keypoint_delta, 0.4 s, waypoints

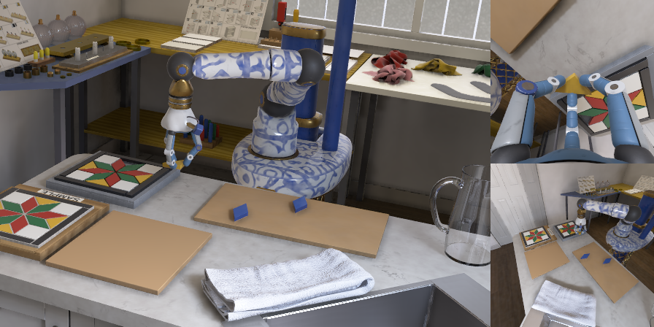R -125 703 1798, 0 100 0, -99 0 -11, 27, tips 0 -21 146, 19 11 147, -19 11 147. Base. Camera 789, 3 36 93, 100 -7 0

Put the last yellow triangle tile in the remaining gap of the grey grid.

R460501530485499490513499513t500504499i492498497m508496497 B500500500
